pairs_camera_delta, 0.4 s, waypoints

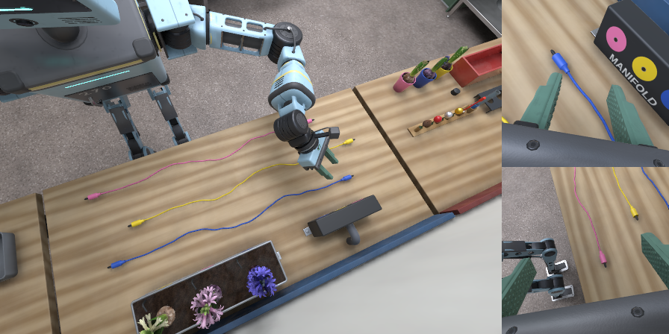R -567 15 441, 67 3 75, 27 92 -27, 110. L 251 4 699, 69 55 47, -42 83 -36, 48. Base. Camera 1562, 6 -33 -94

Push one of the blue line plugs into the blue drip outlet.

L: position x=+49 y=+16 z=+39 rotation rx=+1.8 ry=-1.6 rz=-10.6 | base forward=+0 left=+0 turn_left=+0.0
